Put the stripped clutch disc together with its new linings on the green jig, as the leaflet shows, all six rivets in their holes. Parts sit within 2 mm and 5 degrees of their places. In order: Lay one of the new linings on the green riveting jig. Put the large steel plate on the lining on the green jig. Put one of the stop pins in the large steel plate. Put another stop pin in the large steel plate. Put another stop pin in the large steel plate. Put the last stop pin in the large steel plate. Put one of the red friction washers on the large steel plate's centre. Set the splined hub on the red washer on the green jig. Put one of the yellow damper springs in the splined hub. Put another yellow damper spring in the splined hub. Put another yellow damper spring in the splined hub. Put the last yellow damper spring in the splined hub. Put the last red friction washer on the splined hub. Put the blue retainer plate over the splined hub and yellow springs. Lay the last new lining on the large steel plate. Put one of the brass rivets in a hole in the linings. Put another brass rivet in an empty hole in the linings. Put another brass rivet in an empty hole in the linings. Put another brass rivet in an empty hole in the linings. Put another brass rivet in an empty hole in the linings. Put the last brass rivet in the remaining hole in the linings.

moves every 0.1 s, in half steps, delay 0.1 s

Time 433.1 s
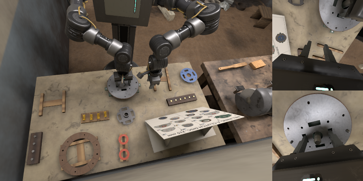C563 R498710366500600500402500481071e445615385 L538684354500600500481500598042e586593387

hold
R500500500500500500510
R500500500500500500504
R500492500
R498476500
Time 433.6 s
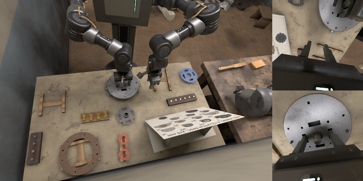C563 R498710366500600500402500481077e445615385 L538684354500600500481500598042e586593387

R498458500
R498444502
R500442502
R500446500
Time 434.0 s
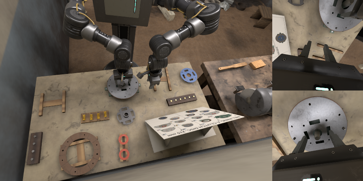C563 R498702366501600500402501481075e444610385 L538684354500600500481500598042e585593387

R500462502500500502500
hold
R500496502
hold
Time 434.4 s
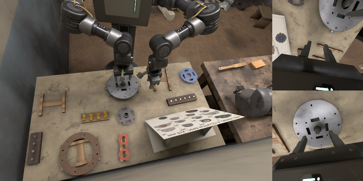C563 R498694366500600500402500481075e444604386 L538684354500600500481500598042e585593387

hold
R500496500 L500496500
R500488500e502484502 L500486500e500486500
R500474500e502470502 L500474500e500474500
R500462500e500460500 L498462502e500462500
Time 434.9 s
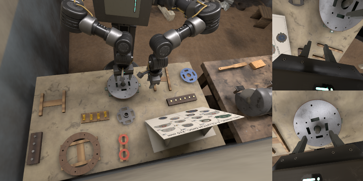C563 R498693366500600500402500481075e444603386 L538682354500600500481500598042e586592387

R500452502e500454500 L498452502e500454502
R500444500e498448500 L500444500e500448502
R500444500e498448500 L500446500e500448502
R500452500e500452500 L500452500e500454500
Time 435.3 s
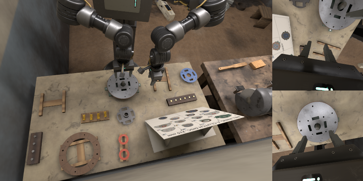C563 R498682366500600500402500481075e444594386 L538672354500600500481500598042e585583387

R500458500e500456500 L500456500e500456500
R500456500e500456500 L500456500e500456500
R500456500e500456500 L500456500e500456500
R500456502e500456500 L500454500e500456500
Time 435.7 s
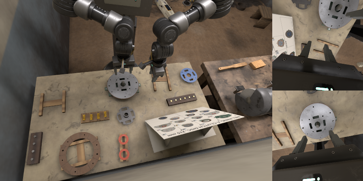C563 R498673366500600500402500481075e444584386 L538663354500600500481500598042e585574387

R500458502e500456500 L500456500e500456500
R500456502e498456500 L500456502e500456500
R500456500e498456500 L500456502e500456500
R500456500e498456500 L500456500e500456500
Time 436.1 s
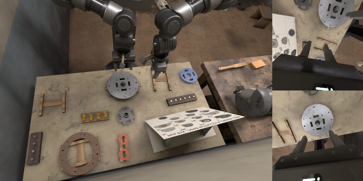C563 R498664366500600500402500481075e444575386 L538653354500600500481500598042e585565387

R498458500e500458500 L500458500e500458500
R498464500e500462500 L498464500e500462498
R500472500e500468498 L498472500e499466496
R500486500 L500486500
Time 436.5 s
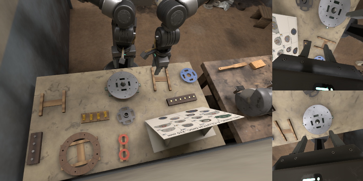C563 R498656366500600500402500481075e444567386 L538645354500600500481501598042e586556387

hold
hold
hold
hold
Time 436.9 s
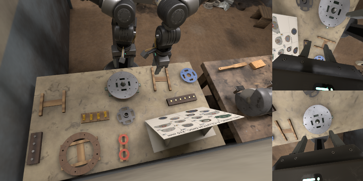C563 R498655366500600500402500481075e444565386 L539645354500600500481500598042e585554387

hold
B500500498
R500498500 B500500487
B500500469
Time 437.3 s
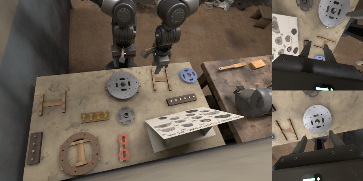C563 R498655366500600500402500481075e444565386 L538644354500600500481500598042e585554387

R496500499 L494498499 B500500451
B500500439
R490500500 B500500434
L494498502 B500500437
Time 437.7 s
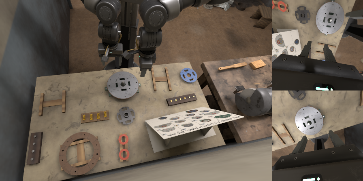C563 R479655366500600500400500496075e431565392 L517644348500600500496500600042e572554376

B500500446
B500500461
L509500500 B500500479
R506498499 B504500494
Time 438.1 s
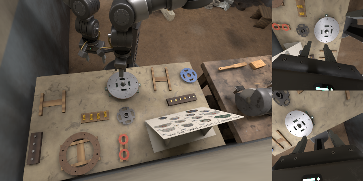C563 R461655370500600500400500510075e416565404 L496644347500600500510500600042e552554365

R506500499 L506500499 B514500501
B527500501
B539500500
B549500500
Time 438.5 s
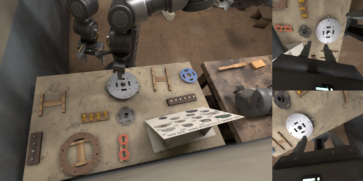C563 R460654364500600499401500510075e413565399 L495643341500600499510501599042e549554360

R493504490 B555500500
B560500499
B561500499
B558500500
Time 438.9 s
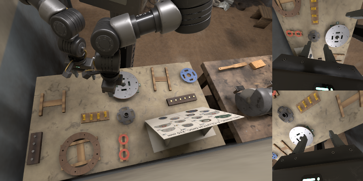C563 R451655341500600500401500510075e406565379 L486644318500600500510500599042e542554339

B552500500
B544500500
B533500499
B520500500
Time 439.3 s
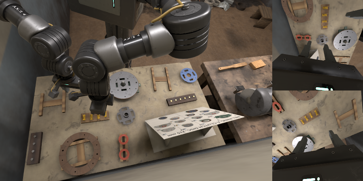C563 R444655321500600500401500510075e399565358 L479645297500600500510500599042e535554318

hold
B501500507
B499500516
B500500527
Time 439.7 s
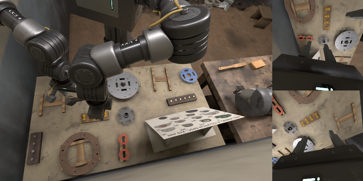C563 R444655318500600500400500509075e398565353 L480644295500600500509500600042e534554313

R504502494 L505502496 B500500536
B500500546
B500500555
R504498505 L503498503501498502500 B500500562
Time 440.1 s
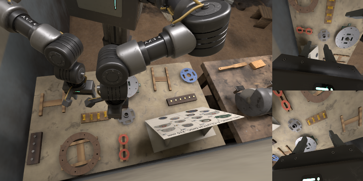C563 R459655315500600500400500498075e407565345 L497645296500600500498500600042e546554320

R502496506500498500500 B500500569
R501498504 L501498504 B500500575
R502500500 L502500502 B500500578
B500500582
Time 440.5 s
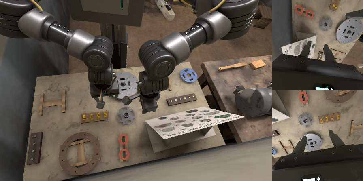C563 R485655315500600500403500477075e427565334 L526644304500600500477500597042e569554336

B500500583
B500500586
B500500585
B500500582
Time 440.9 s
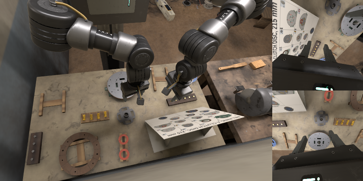C563 R515655320500600500411500454075e454565326 L558644320500600500454500589042e592554361

B500500579
B500500574
B500500569
L498500499 B500500563
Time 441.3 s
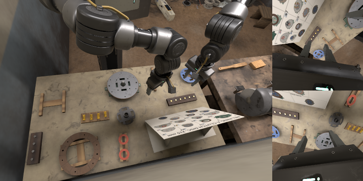C563 R541655332500600500423500436075e481565324 L583644341500600500436500577042e607554390

B500500554
B500500545
R496500498 L496498498 B500500536
B500500527
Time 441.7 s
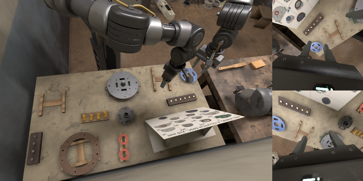C563 R557655344500600500434500425075e500565326 L596644359500600500425500566042e614554412

L496500495 B500500517
R497500498500502500500 L496500495501502498500
hold
hold
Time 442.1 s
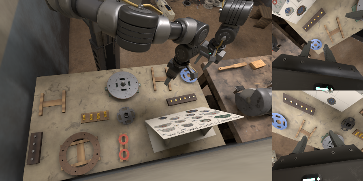C563 R561655347500600500437500423075e507565328 L599644363500600500423500563042e615554419

hold
R500498500
hold
hold
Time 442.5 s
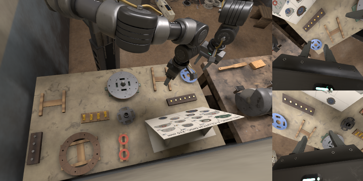C563 R560655347500600500436500423075e506565328 L599644363500600500423500563042e614554419

hold
R495500497500500500482
R477504488
R455510478500500500465
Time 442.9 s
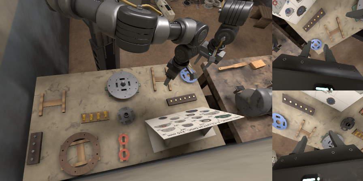C563 R560655346500600500436500423075e506565327 L599644363500600500423500564042e614554418

R427518466
R407522457500500500460
R392526448500500500460
R386526445500500500460
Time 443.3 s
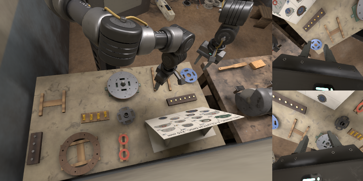C563 R545659339500600500436500423058e496566317 L599644363500600500423500563042e614554419

R384528445502500501473
R385526446e397508442
R385528446e395508450
R386526445
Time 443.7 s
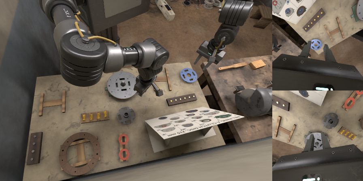C563 R521664328500600500436500423024e476569303 L599644363500600500423500564042e614554418

R384528445
R386526444
R386528444
R386526444e376514485
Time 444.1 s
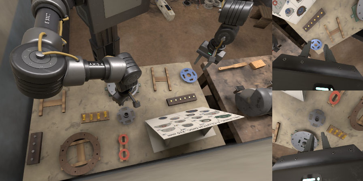C563 R498670316500600500436500423024e453572295 L599644363500600500423500563042e614554419

R385526446e376512494
R388526446e378514502
R385526446e380514510
R385526446e382518519
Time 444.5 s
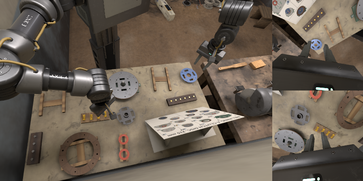C563 R475675305500600500436500423024e427575293 L599644363500600500423500563042e614554419

R386528444e380532527
R388528446
R386526444
R385526446
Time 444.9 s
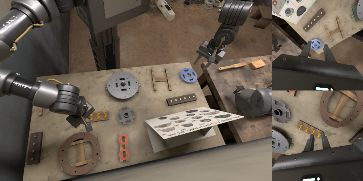C563 R452681294500600500436500423024e403580298 L599644363500600500423500563042e614554419

R385528446
R386526444
R388526446
R388526446
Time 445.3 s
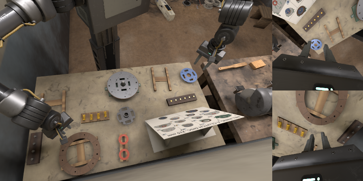C563 R429687283500600501436500423024e386583306 L599644363500600500423500563042e614554419

R386528444
R386528444
R388532446
R392536448
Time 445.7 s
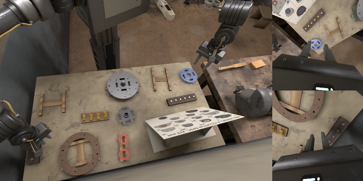C563 R406692271500600501436500423024e378586312 L599644363500600500423500563042e614554419

R404544455
R420550462
R450550475
R475544487
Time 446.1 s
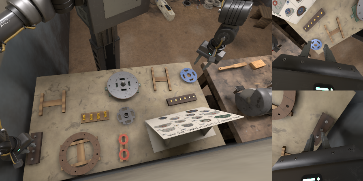C563 R387702263500600501436500423024e381591310 L599644363500600500423500563042e614554419

R493528496
hold
hold
hold
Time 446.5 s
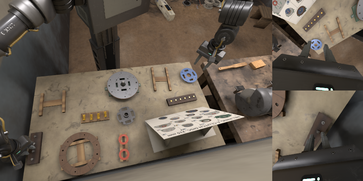C563 R385707262500600500436500423024e384595309 L599644363500600500423500564042e614554419

hold
R502514497
R501526494
R501530494
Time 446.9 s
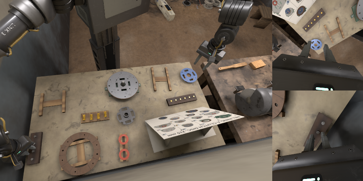C563 R385708261500600500436500423024e384595308 L599644363500600500423500564042e614554419

R502526497
R500518500
R500512500498500499500
hold
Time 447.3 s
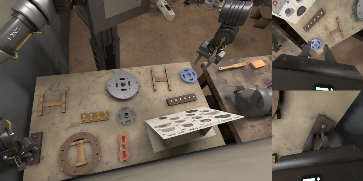C563 R385713261500600500436500423024e388599307 L599644363500600500423500564042e614554419

hold
hold
R500500500500500500476
hold
hold
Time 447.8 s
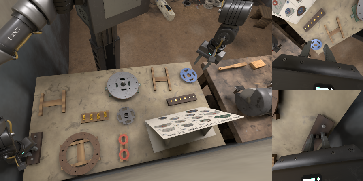C563 R385714261500600500436500423020e388600307 L599644363500600500423500563042e614554419

hold
hold
hold
R502492501
R502484501
